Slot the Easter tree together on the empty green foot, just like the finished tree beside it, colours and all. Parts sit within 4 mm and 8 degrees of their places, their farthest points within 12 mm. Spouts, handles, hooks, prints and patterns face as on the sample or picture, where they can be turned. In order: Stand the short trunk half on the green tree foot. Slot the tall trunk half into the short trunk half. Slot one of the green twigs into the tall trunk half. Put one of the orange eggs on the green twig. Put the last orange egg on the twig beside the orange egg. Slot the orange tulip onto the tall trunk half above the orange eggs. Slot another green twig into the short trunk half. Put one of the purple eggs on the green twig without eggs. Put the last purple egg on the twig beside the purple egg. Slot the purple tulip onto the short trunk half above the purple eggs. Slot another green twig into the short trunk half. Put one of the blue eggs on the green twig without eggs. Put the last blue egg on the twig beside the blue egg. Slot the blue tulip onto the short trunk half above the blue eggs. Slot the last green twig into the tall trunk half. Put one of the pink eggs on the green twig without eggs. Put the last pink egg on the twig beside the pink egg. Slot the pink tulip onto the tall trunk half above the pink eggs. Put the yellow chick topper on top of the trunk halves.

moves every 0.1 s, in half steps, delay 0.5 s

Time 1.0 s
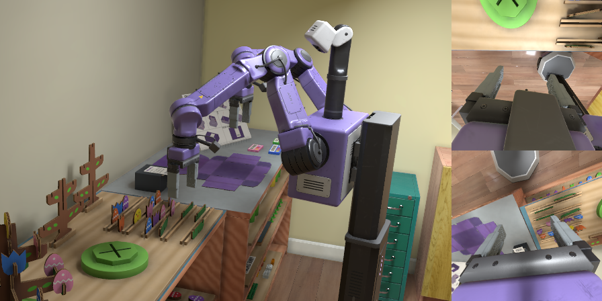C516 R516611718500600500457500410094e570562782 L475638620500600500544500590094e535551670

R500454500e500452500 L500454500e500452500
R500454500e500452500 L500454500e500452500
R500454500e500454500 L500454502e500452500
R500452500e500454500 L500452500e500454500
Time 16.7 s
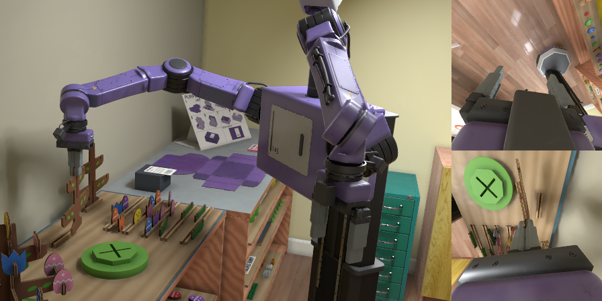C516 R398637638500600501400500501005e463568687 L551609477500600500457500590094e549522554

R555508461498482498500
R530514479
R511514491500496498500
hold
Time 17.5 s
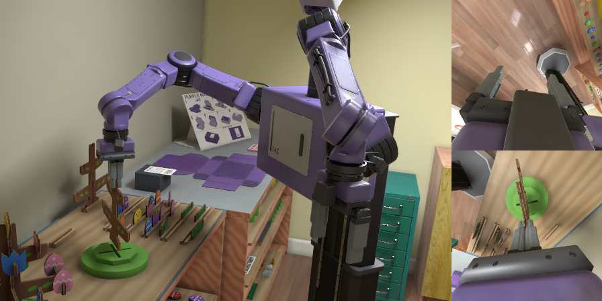C516 R429637616500600500411500455005e465563690 L551609477500600500457500590094e549522554

hold
hold
R500502500
R500506500500500502500
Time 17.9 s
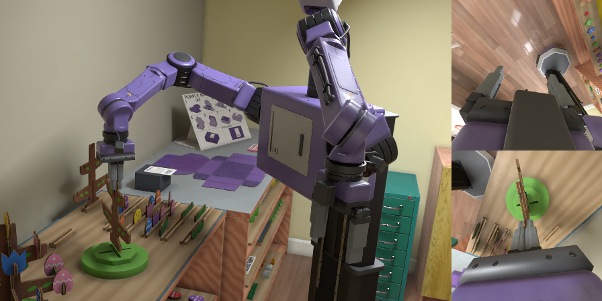C516 R429638616501600500411501454005e465563689 L551609477500600500457500590094e549522554

R500512498500502502500
R500514498
R500514500
R498512500
R500512500
R500512500
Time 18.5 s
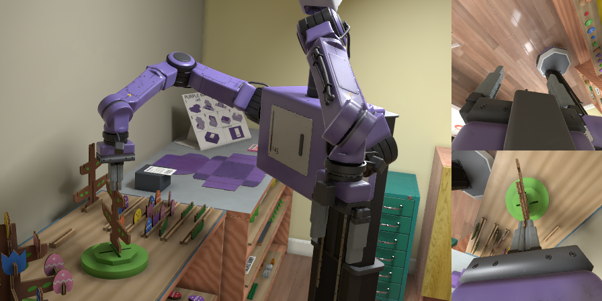C516 R429639616500600500411500454005e465563689 L551609477500600500457500590094e549522554

R500512500
R500514500
R500518500
R498520500
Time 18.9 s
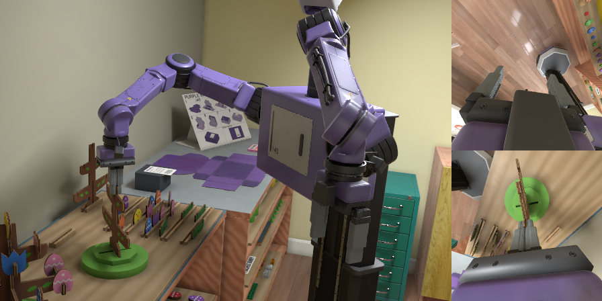C516 R429642616500600500411500455005e464564689 L551609477500600500457500590094e549522554

R498520500
R500516502
R500514502
hold
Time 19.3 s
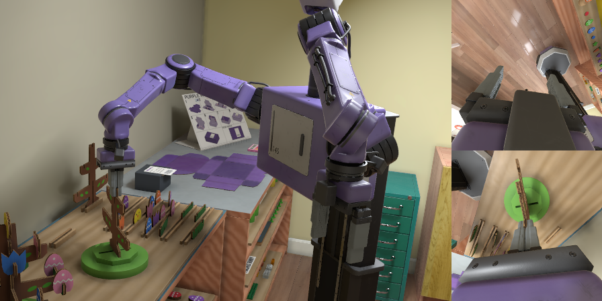C516 R429643616500600500411500455005e464565688 L551609477500600500457500590094e549522554

R500508500
R498504500
R498500500
hold
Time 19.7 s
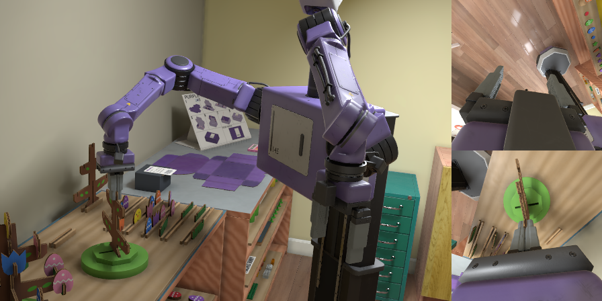C516 R429645616500600500411500455005e464566688 L551609477500600500457500590094e549522554

hold
hold
R500500500500500500519
R500500500
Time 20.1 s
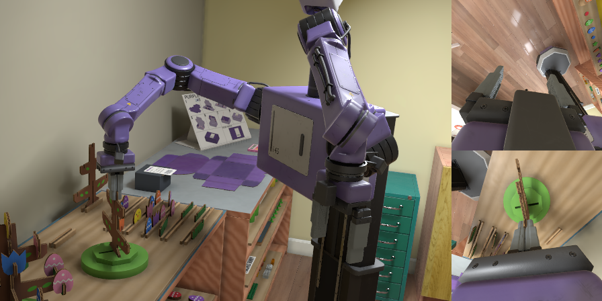C516 R429645616500600500411500455005e464566688 L551609477500600500457500590094e549522554

hold
hold
R500492500
R500478500
R500462502
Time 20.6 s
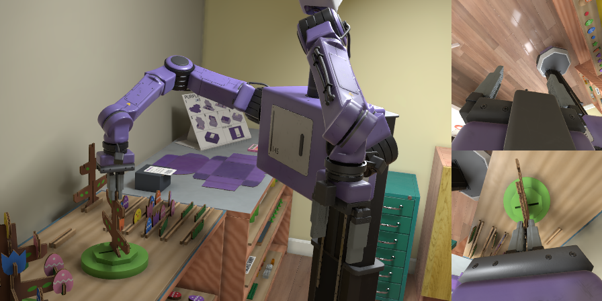C516 R429645616500600500411500455023e464566688 L551609477500600500457500590094e549522554

R499450506
R492450525500502500508
R481462556500508500500
R468476591500514500500
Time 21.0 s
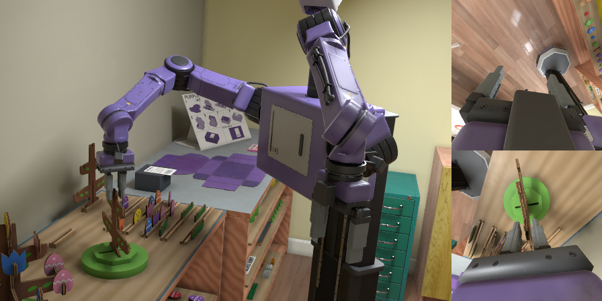C516 R429645616500600500411500455024e464566688 L551609477500600500457500590094e549522554

R456486616500518500500
R451492631500522500500
R450494635502528500500
R450494635502532500500
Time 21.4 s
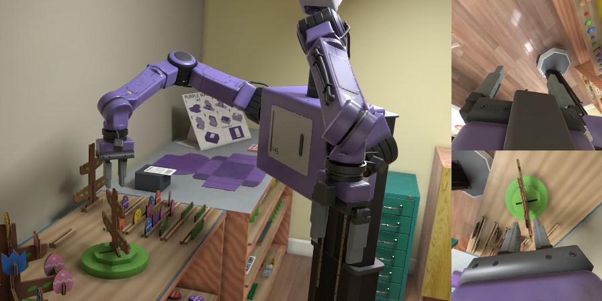C516 R428636619500600500410500456032e465563690 L551609477500600500457500590094e549522554

R450492635502534500500
R450492635502534500500
R448494637502536500500
R448494637500536500500
